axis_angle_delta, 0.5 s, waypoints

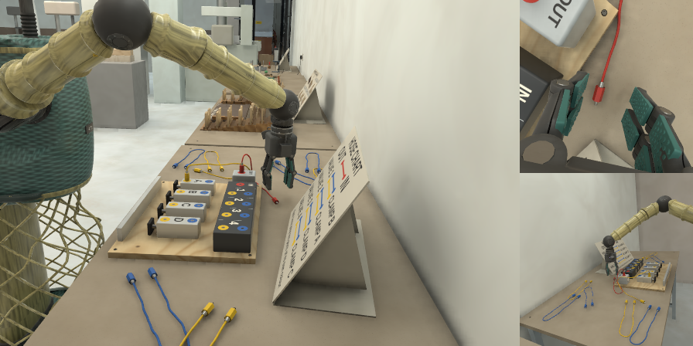R 821 -193 66, -2 6 -100, 96 29 -1, 54. Base. Camera 747 -1374 501, 1 94 -33, 100 -1 3

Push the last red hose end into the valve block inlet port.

position: -0.9 -0.8 -0.2; rotation: -0.18 0.86 -0.48 0.2
base: 0.0 0.0 0.0
